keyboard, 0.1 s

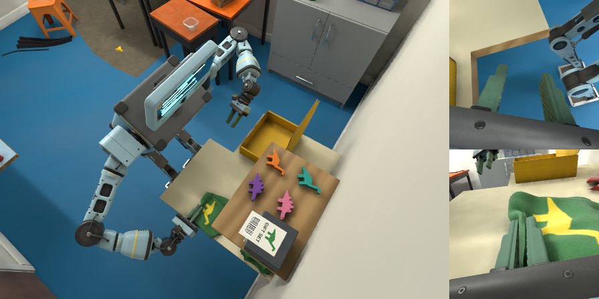R -154 1153 299, 62 3 78, 78 -13 -61, 8. L -5 1121 739, -51 60 -61, -52 35 78, 40. Base. Camera 1936, -3 89 46, 100 3 0

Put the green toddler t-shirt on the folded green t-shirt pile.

R> d1 r9 k2 l2 x2
